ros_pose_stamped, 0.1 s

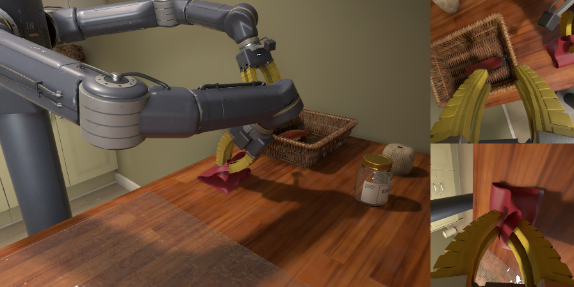R 592 -280 40, -41 42 -81, 57 -58 -59, 1. L 748 -141 178, 29 -34 -90, -90 -41 -13, 46. Camera 458 -991 397, 14 92 -38, 99 -15 -1
right_pose: {position: {x: 0.5918, y: -0.2800, z: 0.0398}, orientation: {x: -0.880, y: -0.361, z: 0.117, w: 0.285}}
right_gripper: {position: 0.0010}
left_pose: {position: {x: 0.7475, y: -0.1407, z: 0.1778}, orientation: {x: 0.811, y: -0.538, z: 0.219, w: 0.066}}
left_gripper: {position: 0.0465}

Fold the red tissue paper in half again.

right_pose: {position: {x: 0.5948, y: -0.2845, z: 0.0326}, orientation: {x: -0.864, y: -0.363, z: 0.134, w: 0.321}}
right_gripper: {position: 0.0000}
left_pose: {position: {x: 0.7477, y: -0.1408, z: 0.1776}, orientation: {x: 0.811, y: -0.538, z: 0.219, w: 0.066}}
left_gripper: {position: 0.0451}
